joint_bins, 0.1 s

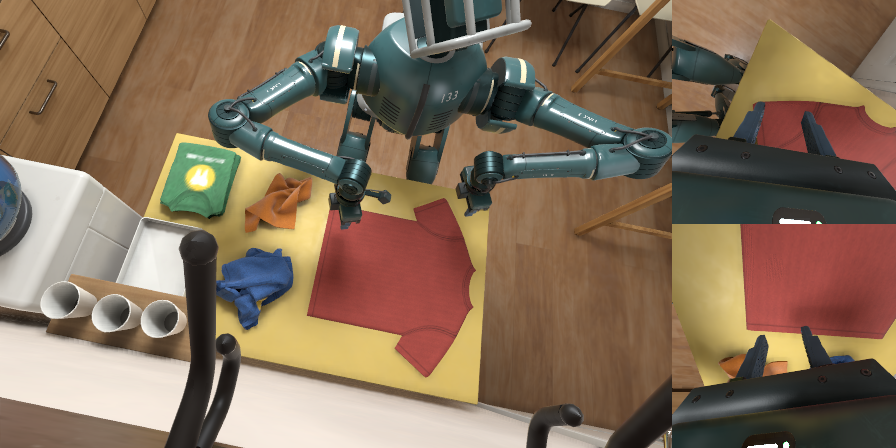R joints 99 41 -92 121 -87 91 -29, 383 -131 865, 7 -3 -100, 94 32 6, 47. L joints 125 50 -120 142 102 -80 11, 271 202 853, -2 14 -99, 96 28 2, 52. Torso joints 261. Base. Camera 735 -144 1796, -33 0 -94, -17 98 6

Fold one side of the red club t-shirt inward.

126 134 127 135 127 126 143 98 125 121 130 130 126 129 125 109 128 128 128 128
